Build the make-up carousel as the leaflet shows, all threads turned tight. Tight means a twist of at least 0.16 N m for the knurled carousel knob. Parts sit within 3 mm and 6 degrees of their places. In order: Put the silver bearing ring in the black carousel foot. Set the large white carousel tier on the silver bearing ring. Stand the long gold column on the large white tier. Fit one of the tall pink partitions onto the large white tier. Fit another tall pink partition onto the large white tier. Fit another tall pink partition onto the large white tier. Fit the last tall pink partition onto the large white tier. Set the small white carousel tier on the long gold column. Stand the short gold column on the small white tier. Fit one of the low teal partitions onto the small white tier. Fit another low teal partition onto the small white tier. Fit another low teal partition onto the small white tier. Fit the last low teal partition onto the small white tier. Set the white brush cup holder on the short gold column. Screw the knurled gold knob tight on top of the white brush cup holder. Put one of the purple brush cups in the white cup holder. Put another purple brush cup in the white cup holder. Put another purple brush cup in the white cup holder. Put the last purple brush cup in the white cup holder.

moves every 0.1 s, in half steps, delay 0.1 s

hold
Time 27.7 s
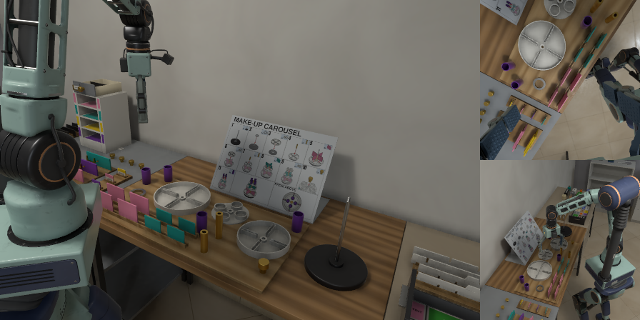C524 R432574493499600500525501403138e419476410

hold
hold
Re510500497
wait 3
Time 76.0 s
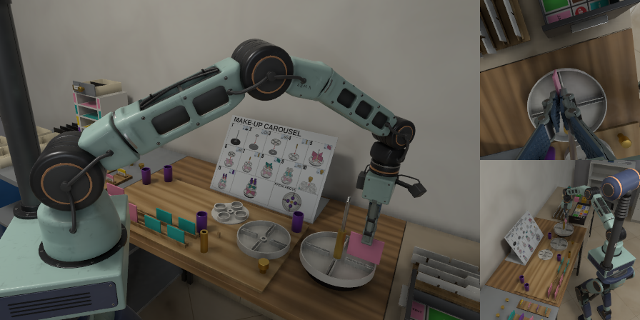C524 R587626425500600500447500415003e510522399

R488516508
R496520502e506508495
R502520499
R504516498
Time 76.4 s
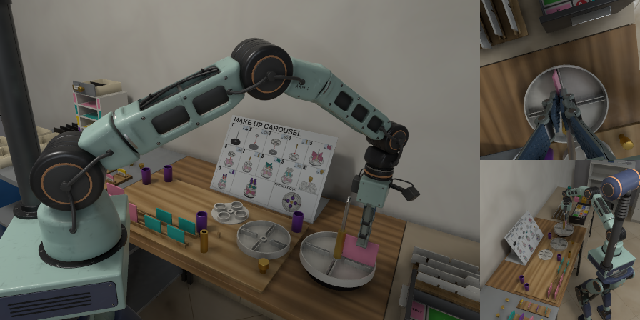C524 R586630426500600500448500415003e511523399

R500516500
R498520501
R498514501
R500506500
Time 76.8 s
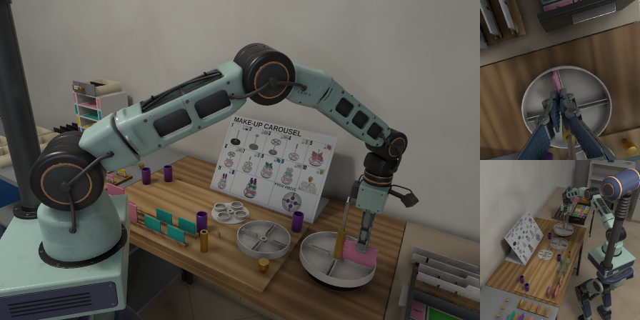C524 R586633426500600500448500415003e512524399

hold
hold
R500502500500500500514
hold
hold
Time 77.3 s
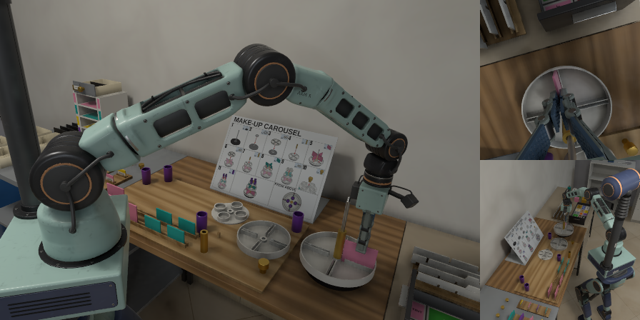C524 R586633426500600500448500415007e512525399

hold
hold
hold
R500486500
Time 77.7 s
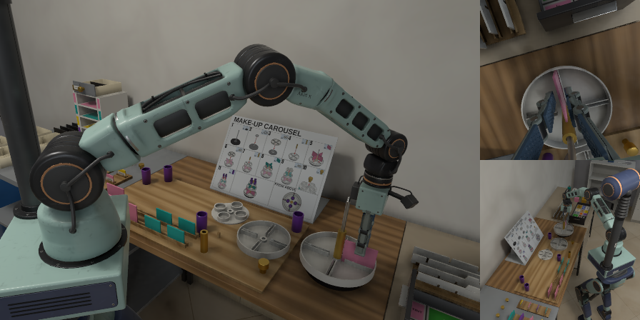C524 R586633426500600500448500415020e512524399

R499460498
R488436488
R472422474
R462416463
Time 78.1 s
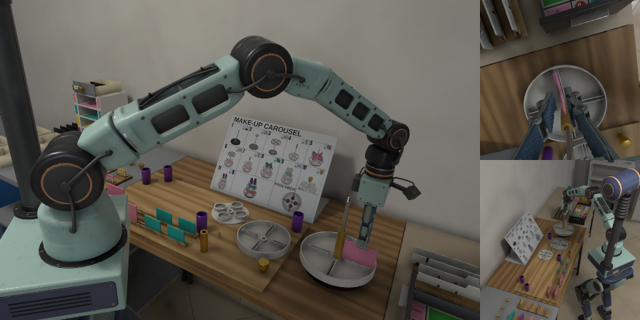C524 R584623424501600500448501415020e507515396

R458412458
R453414458
R445418464
R432428475
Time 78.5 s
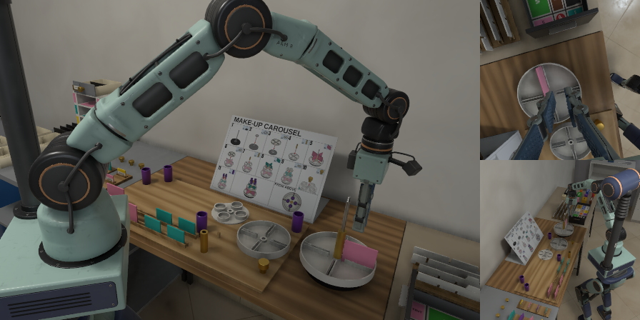C524 R575605416501600501448501415020e495498390

R416444491
R405466510
R402490527
R402508536
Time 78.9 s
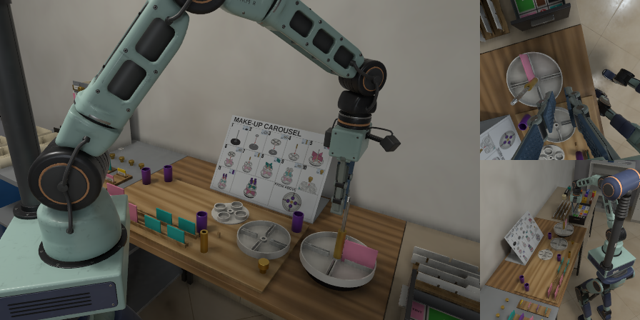C524 R556594415501600501448501414020e478486388

R404520541
R408524544
R407526547
R407524547
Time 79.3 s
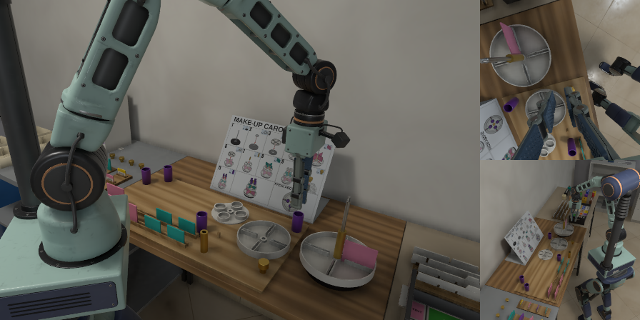C524 R535599424501600500448501415020e467481390

R404524546
R408524544
R406526545
R406526545
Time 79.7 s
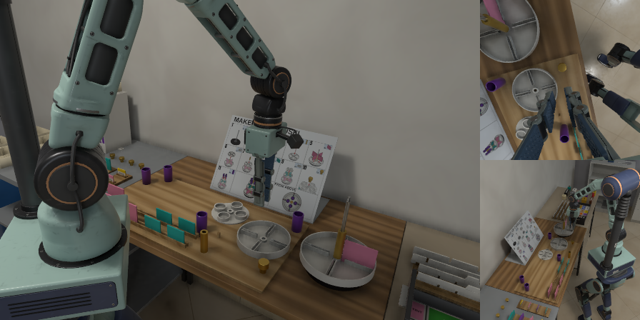C524 R514604433501600500448500415020e459478392

R406524545
R406524545
R407524547
R407526547
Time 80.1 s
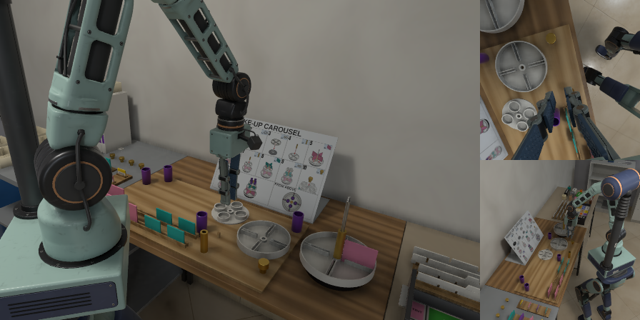C524 R493609443501600499448500415020e454477395

R406526545
R408524544
R408524544
R406524545
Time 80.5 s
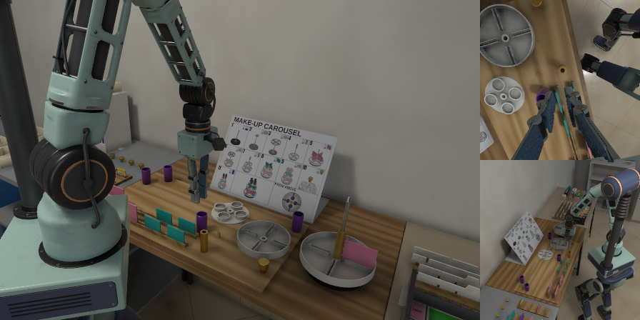C524 R473615452501600499448500415020e451478401

R406524545
R406524545
R406522545
R404520546e486516544
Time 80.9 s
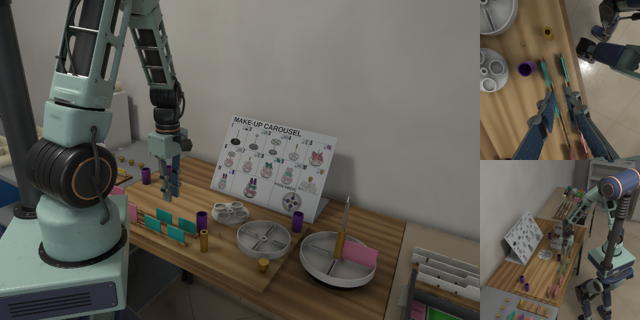C524 R452620462501600499448500415020e447481411

R404518544503498501500e482516546
R407518542e475516545
R406516540
R415512536
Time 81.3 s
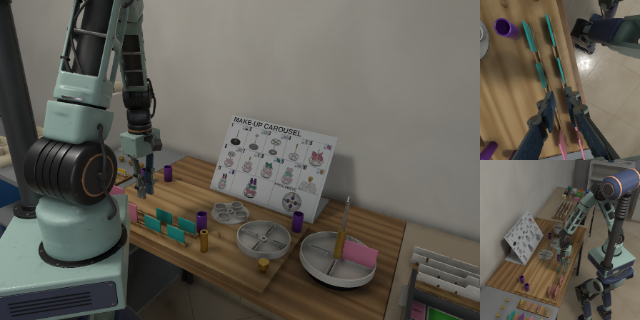C524 R431624471501600500449500414020e442485421

R438508528
R463504515
R486502507
hold
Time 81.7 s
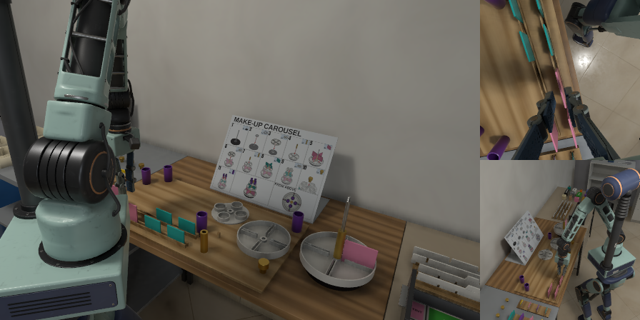C524 R419626476501600500449500414020e438487425

hold
hold
R502526499
R503552496
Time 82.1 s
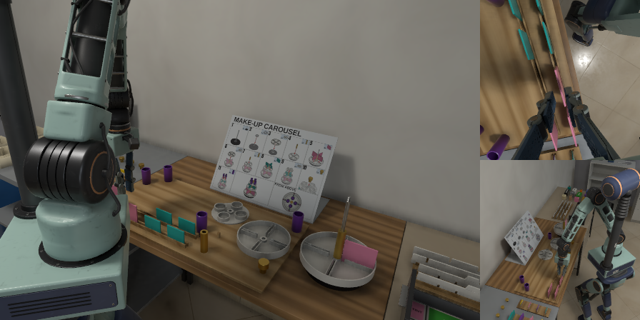C524 R419626476500600500449500414020e438488427

R501560497
R500550500
R500528500
hold
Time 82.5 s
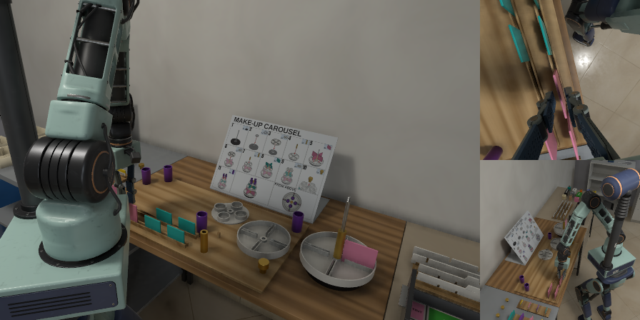C524 R419638476500600500449500414020e436493434

hold
R500500500
R500500500500500500480
R500500500
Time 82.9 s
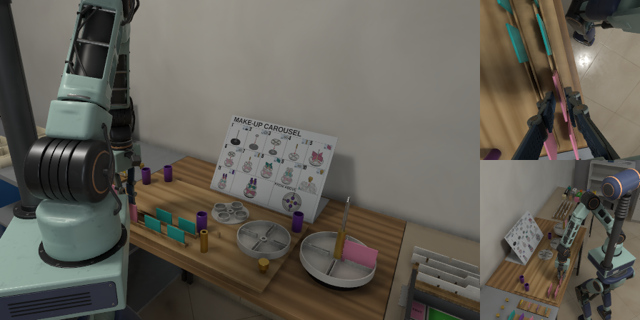C524 R419638476500600500449500414020e436493434

hold
hold
hold
hold
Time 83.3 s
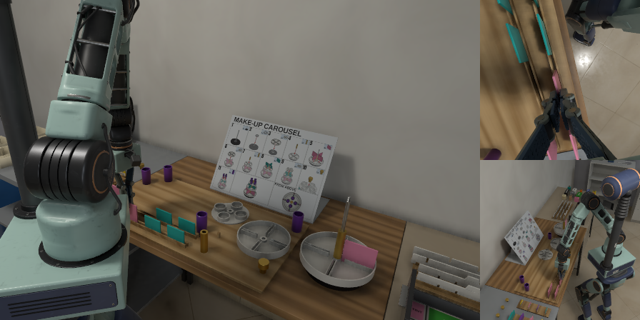C524 R419638476500600500449500414003e436493434

R500496500
R500472500
R504444500
R525424497500490500500
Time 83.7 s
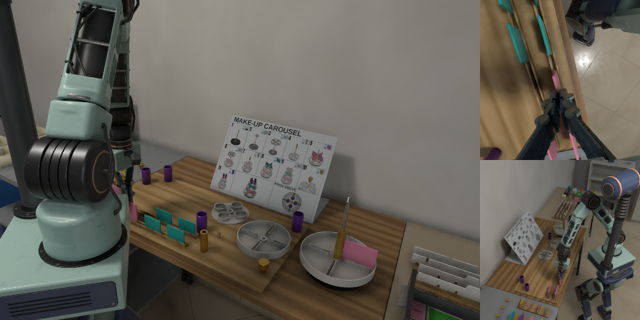C524 R419634476500600500449500414003e437490429

R550420494498480501500
R578434491498474501500
R596458492498470501500
R605476492499470498500
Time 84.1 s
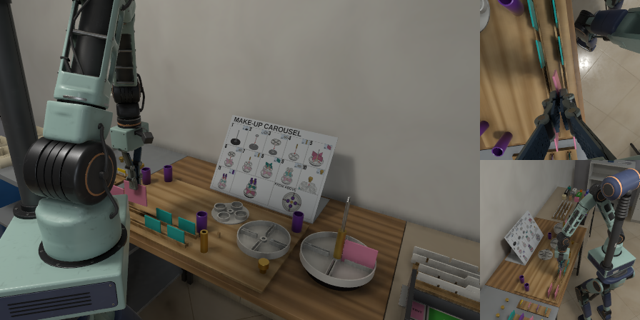C524 R432619475500600501463500407003e445483416

R611486491499472498500e548498475
R609490492499472498500
R613490490499472498500
R609490492500472500500
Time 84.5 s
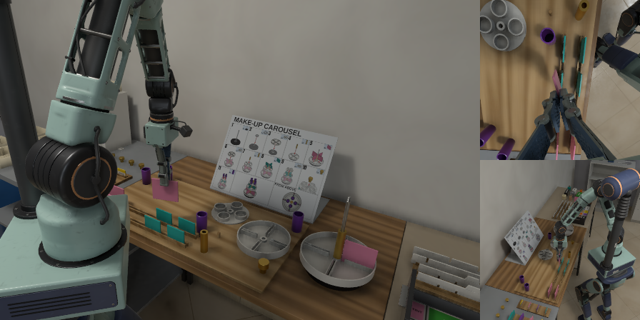C524 R456616473500600500484500401003e455483411

R611490491500472500500
R613490490499472498500
R611488491499470498500
R609488492501470497500
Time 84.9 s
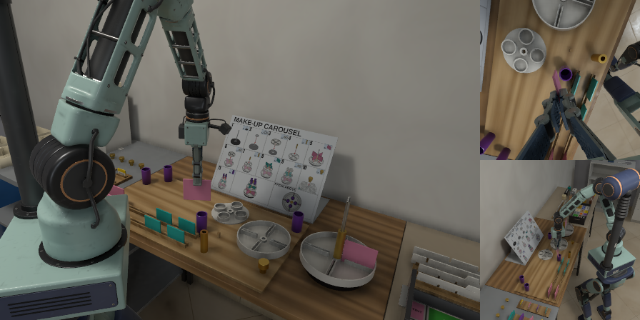C524 R481613471500600500505500400003e465485408

R609490492499472498500
R609490492499472498500
R611490491500472500500
R610492489502472499500
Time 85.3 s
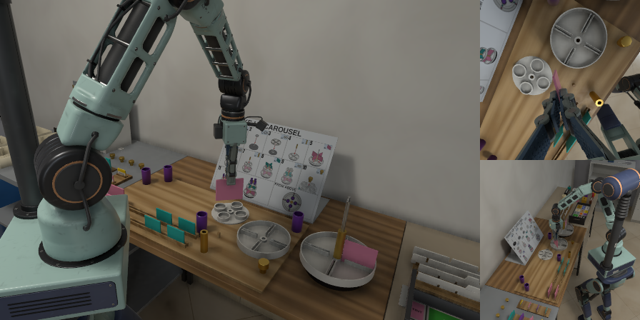C524 R505611470500600500527500404003e476489406

R609494488501472497500e557530484
R608498486499472498500
R609502481500472500500
R608510475502470499500
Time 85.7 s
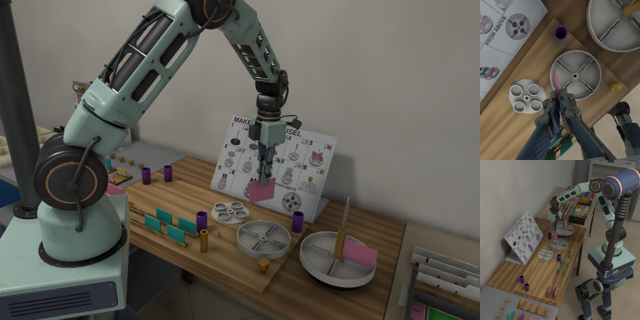C524 R529610467499600500547500412003e489497403

R606516471501470497500
R604522468499470498500
R600526463499472498500
R597532458501472497500
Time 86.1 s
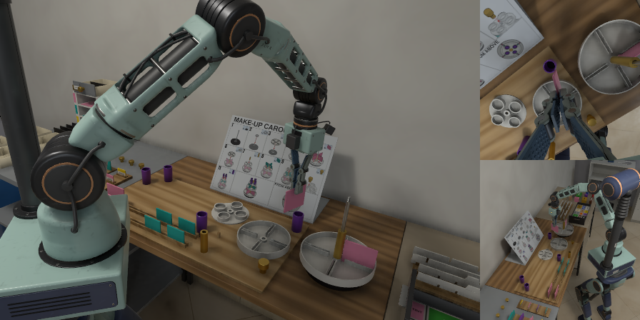C524 R552614461499600501565501424003e501508400

R596536456502472499500
R595538457500472500500
R591536459499472498500
R572530465499478498500
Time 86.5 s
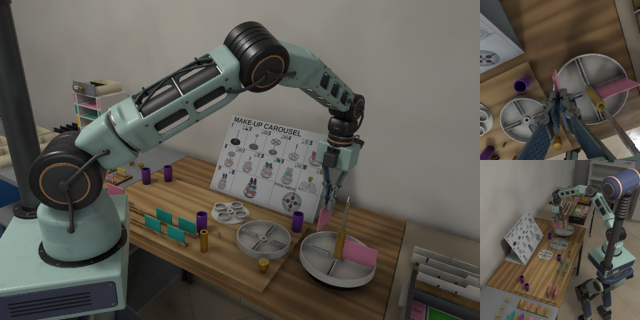C524 R574621451499600501580502440003e512524398

R549520477499486498500
R524508491501492497500
hold
R500498500
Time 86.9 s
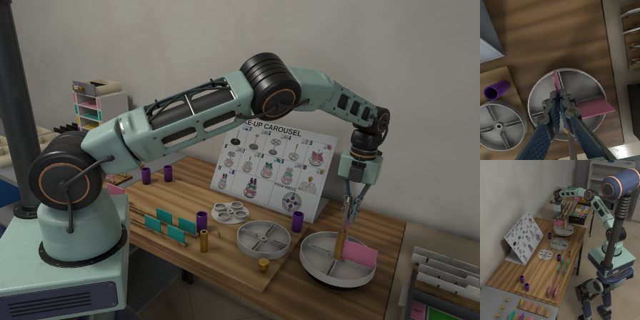C524 R583625447499600501585501448003e515529398

hold
R497502499
R492504493
R489510485
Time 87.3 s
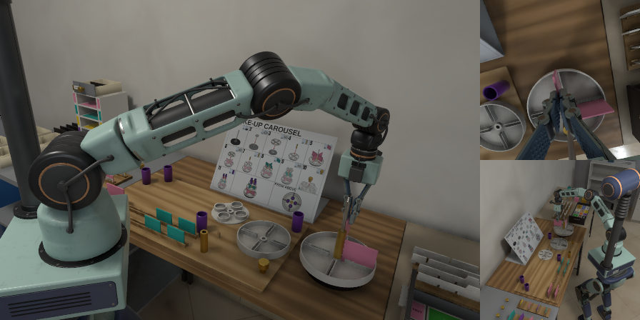C524 R582625447500600501585501448003e514528397

R491516486
R497520495
R501518502
R502516504
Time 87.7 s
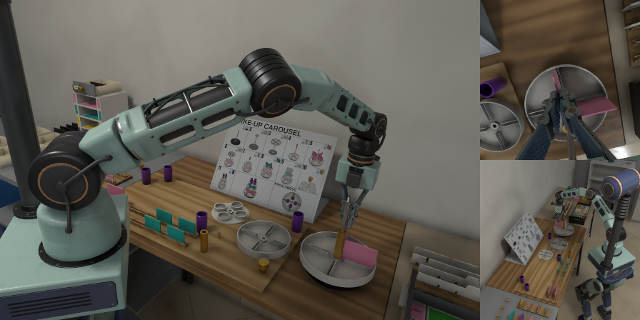C524 R581629445500600502585501448003e515529396

R501518502
R500520500
R499514498
hold
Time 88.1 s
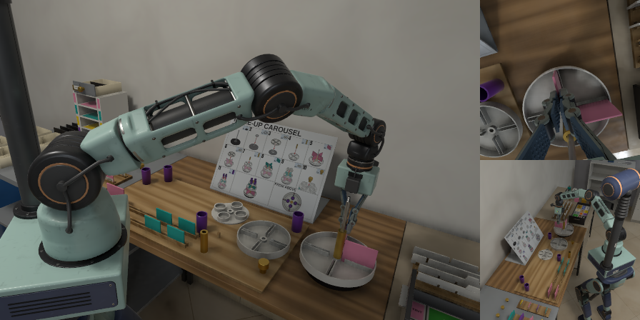C524 R581633445500600501585501448003e515530396

hold
R500502500500498500514
hold
R500502500500500500500
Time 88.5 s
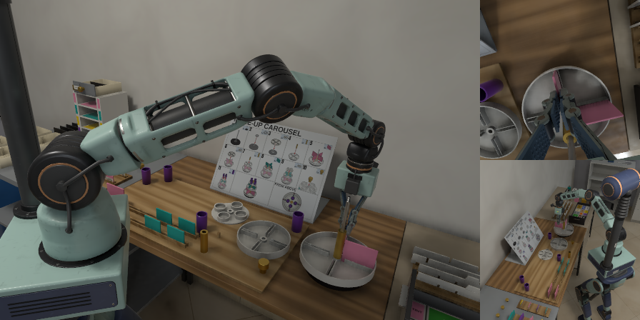C524 R581633445500600501586501448012e515530396

hold
R500486500
R498462501
R482444509500494500500e487466491
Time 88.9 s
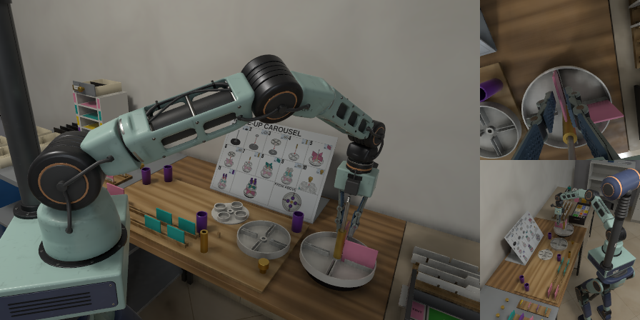C524 R581631445500600501585501448020e514528396

R455440522500484500500e479450488
R430456529500478500500
R410478534500476500500
R401496534498476501500
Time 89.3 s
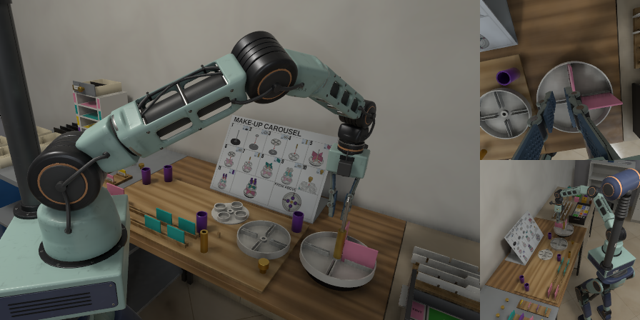C524 R569620450500600502591500459020e508516394

R399500535499476503500
R401502534501476502500
R400502532501476502500
R398502533499476503500
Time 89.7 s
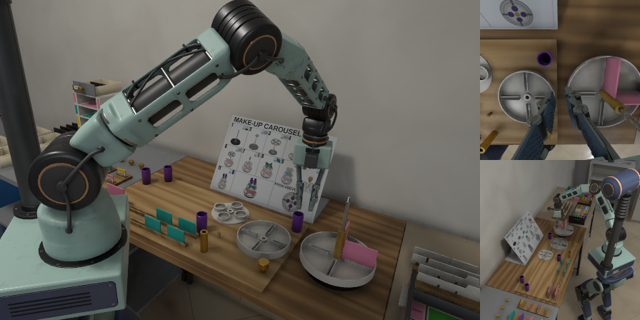C524 R547621457500600501597500477020e501506395

R398502533499476503500
R400502532500476500500
R400500532500476500500e475478512
R399500535501474502500
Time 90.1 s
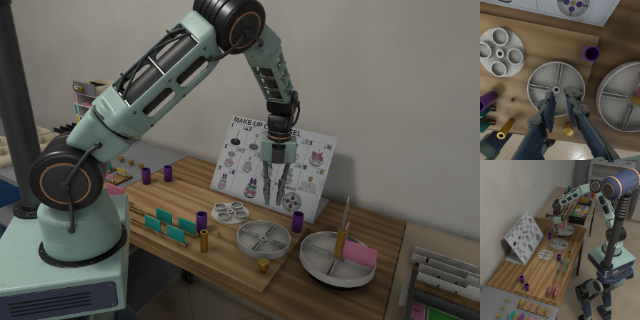C524 R525621464500600501600500495020e494500398

R401502534499476503500
R398502533499476503500
R398502533500476500500
R400502532500476500500
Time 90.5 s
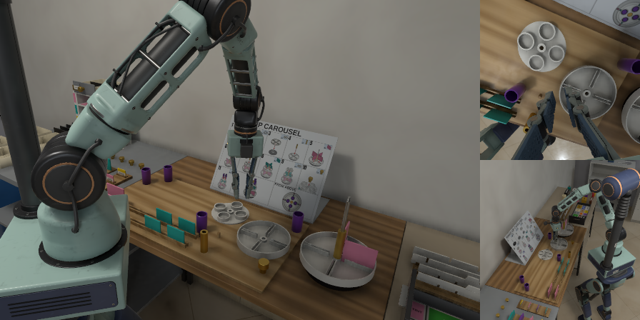C524 R502621471500600500599500514020e488497404

R399502535501476502500
R401502534501476502500
R400502532500476500500
R397502534500474500500
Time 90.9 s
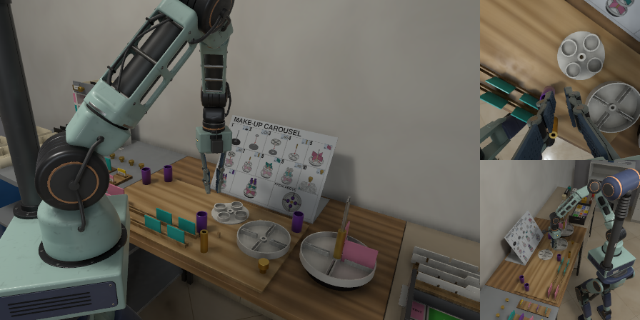C524 R480622478500600500595500532020e481495412

R398502533499476503500
R400502532499476503500e481512540
R401502534500476500500e478512542
R399502535500476500500
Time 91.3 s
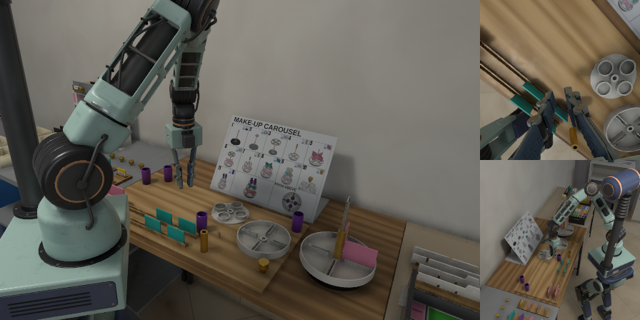C524 R458622485500600500587500549020e476497421

R398502533500476500500
R398502533501476502500
R398502533501474502500
R401504534500476500500
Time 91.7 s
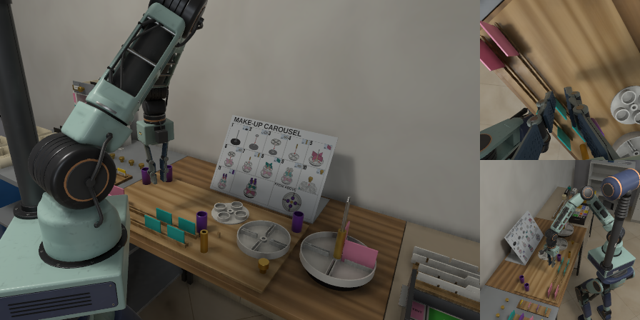C524 R435623492500600499577500564020e468501432

R398504533502476499500
R399506531503476501500
R399510531501474502500
R413514526500478500500
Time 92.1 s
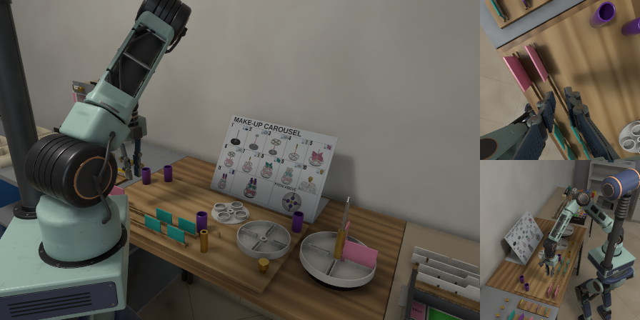C524 R413624499500600500563500577020e458507443

R435514518500486500500e472528534
R462508509501490502500
R487502504
hold
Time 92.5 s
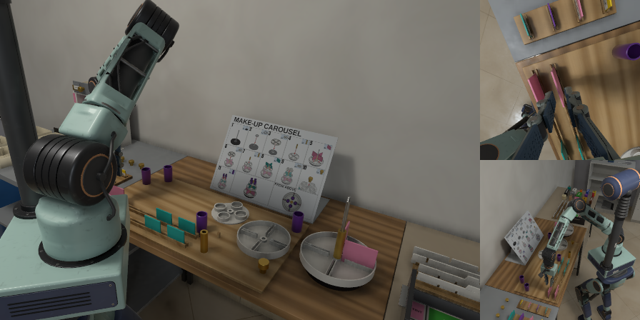C524 R401626502500600499555500584020e453511448

R500500500
hold
R501514497500498500500
R502540490500494500500
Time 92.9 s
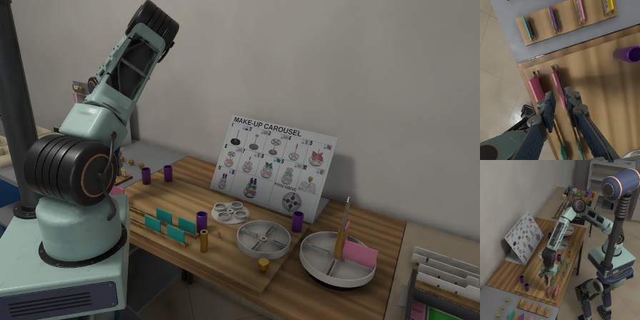C524 R401626502500600500555500584020e453511448

R500556491500492500500
R500556496
R499540498
hold
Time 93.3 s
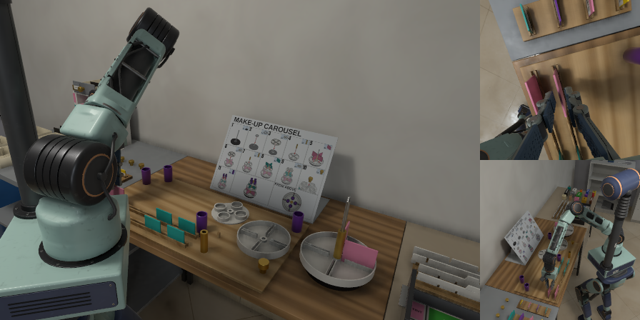C524 R401638501500600499551501586020e452516452

R500502500
hold
hold
R502500499500500500480
hold
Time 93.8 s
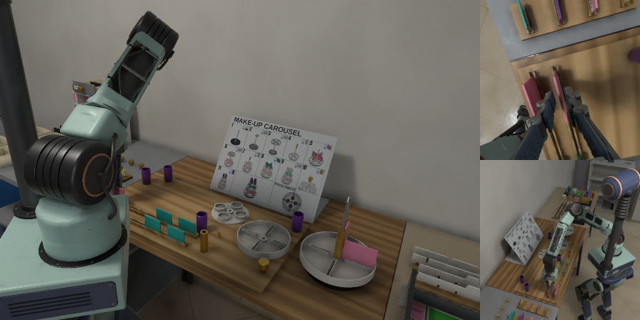C524 R401638501500600500551500586020e452516452

R500500500
hold
hold
hold
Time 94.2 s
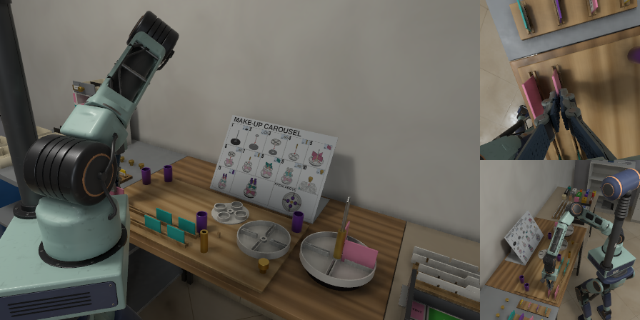C524 R401638501500600500551500586003e452516452

R500486500
R500460500
R510434497
R528418493
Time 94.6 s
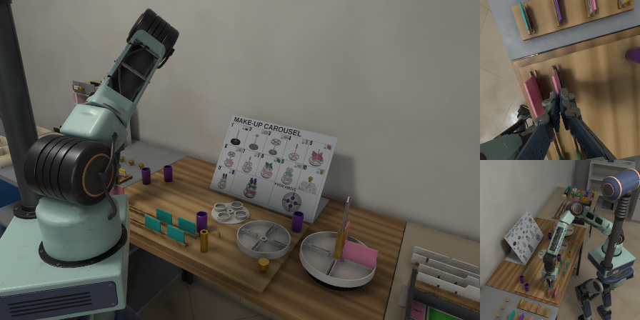C524 R401633501500600500551500586003e453512449

R549418486500500500500e539452448
R567426477
R579452471
R592478465
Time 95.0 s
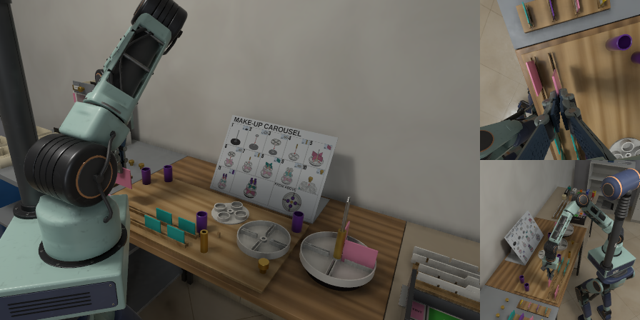C524 R413616497500600501551499586003e463501436

R596498460
R598506460
R598508460
R596508460
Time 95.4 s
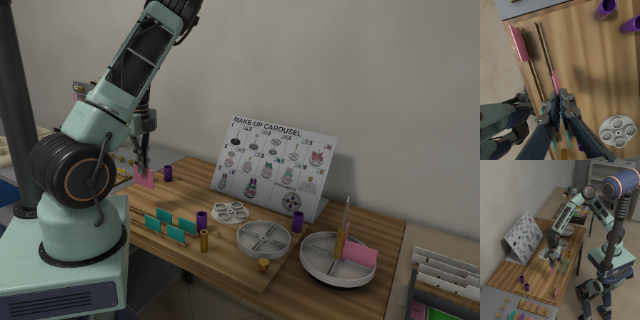C524 R434616489500600501551500586003e472497424

R597506458e543492446
R596506459
R596508460
R598508460
